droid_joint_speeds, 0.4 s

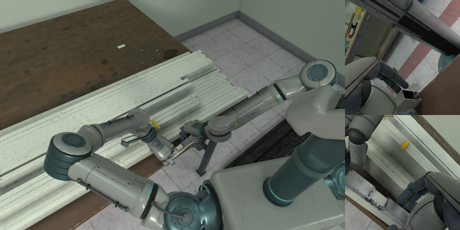R joints 117 18 45 123 30 50 -91, 436 36 49, 0 -1 -100, 88 48 0, 38, tips 15 21 122, 23 74 123, 6 74 123, -9 31 78, -18 32 70. L joints 113 56 39 111 -20 -68 -119, 382 151 34, 16 -30 -94, 87 50 -1, 36, tips 15 -22 122, 23 -73 123, 6 -73 123, -9 -31 78, -18 -32 70. Torso joints 831. Camera -87 322 950, 58 -22 -78, -24 -97 9

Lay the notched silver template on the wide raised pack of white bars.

[-0.02, -0.01, -0.01, -0.01, -0.03, 0.01, 0.02, 0.61, 0.000, 0.007, 0.000, 0.000, -0.006, 0.000, 0.000, -0.008, 0.000, 0.000, 0.000, 0.000, 0.000, 0.000, 0.000, -0.01, -0.01, 0.00, -0.01, 0.00, 0.01, -0.01, 0.63, 0.000, -0.007, 0.000, 0.000, 0.007, 0.000, 0.000, 0.006, 0.000, 0.000, 0.000, 0.000, 0.000, 0.000, 0.000, 0.000]
